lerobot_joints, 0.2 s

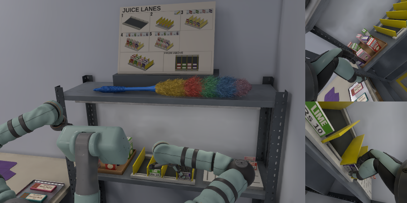R joints 99 70 -66 121 107 -138 125, 548 -251 25, -1 -40 -92, 97 -23 9, 9, tips 12 26 104, 18 47 106, 3 50 105. L joints 122 85 -60 116 130 -109 89, 492 208 188, 0 0 -100, -99 13 0, 48, tips 12 -9 104, 17 -70 105, 4 -70 105. Torso joints 124. Base. Camera -410 -249 648, 95 12 -29, 12 -99 -4
{"right_j1.pos": 99.4, "right_j2.pos": 70.4, "right_j3.pos": -66.3, "right_j4.pos": 121.3, "right_j5.pos": 107.1, "right_j6.pos": -137.7, "right_j7.pos": 124.6, "right_grip.pos": 12, "right_thumb_x.pos": 12.4, "right_thumb_y.pos": 26.2, "right_thumb_z.pos": 104.5, "right_index_x.pos": 17.8, "right_index_y.pos": 46.6, "right_index_z.pos": 106.4, "right_middle_x.pos": 3.4, "right_middle_y.pos": 49.8, "right_middle_z.pos": 104.9, "left_j1.pos": 121.6, "left_j2.pos": 85.5, "left_j3.pos": -60.3, "left_j4.pos": 116.1, "left_j5.pos": 130.1, "left_j6.pos": -109.2, "left_j7.pos": 89.4, "left_grip.pos": 59, "left_thumb_x.pos": 12.2, "left_thumb_y.pos": -9.4, "left_thumb_z.pos": 104.4, "left_index_x.pos": 17.5, "left_index_y.pos": -69.7, "left_index_z.pos": 105.4, "left_middle_x.pos": 3.7, "left_middle_y.pos": -69.7, "left_middle_z.pos": 105.3, "t1.pos": 124.3, "forward.pos": 0.0, "left.pos": 0.0, "turn_left.pos": 0.0}

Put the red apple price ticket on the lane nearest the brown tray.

{"right_j1.pos": 99.3, "right_j2.pos": 70.4, "right_j3.pos": -66.3, "right_j4.pos": 121.3, "right_j5.pos": 107.1, "right_j6.pos": -137.7, "right_j7.pos": 124.6, "right_grip.pos": 24, "right_thumb_x.pos": 12.9, "right_thumb_y.pos": 23.6, "right_thumb_z.pos": 104.5, "right_index_x.pos": 17.8, "right_index_y.pos": 55.5, "right_index_z.pos": 105.8, "right_middle_x.pos": 3.4, "right_middle_y.pos": 54.3, "right_middle_z.pos": 104.9, "left_j1.pos": 121.6, "left_j2.pos": 85.5, "left_j3.pos": -60.3, "left_j4.pos": 116.1, "left_j5.pos": 130.1, "left_j6.pos": -109.2, "left_j7.pos": 89.4, "left_grip.pos": 59, "left_thumb_x.pos": 12.3, "left_thumb_y.pos": -9.2, "left_thumb_z.pos": 104.4, "left_index_x.pos": 17.4, "left_index_y.pos": -69.8, "left_index_z.pos": 105.4, "left_middle_x.pos": 3.7, "left_middle_y.pos": -69.7, "left_middle_z.pos": 105.3, "t1.pos": 124.2, "forward.pos": 0.0, "left.pos": 0.2, "turn_left.pos": 0.0}
